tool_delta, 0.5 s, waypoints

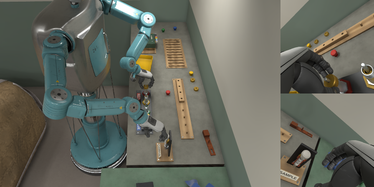R 56 937 662, 0 100 0, 97 0 -25, 42, tips 15 18 124, 24 75 126, 7 76 125. L 26 1043 1108, 0 100 -1, -93 -1 -37, 30, tips 16 -24 124, 24 -69 125, 7 -69 125. Base. Camera 1139, -1 71 71, 100 1 0

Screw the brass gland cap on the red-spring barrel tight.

R500500500500500500501t500500500m500500500 L498501499500499396501t499500500i500500500m500499500 B500500500
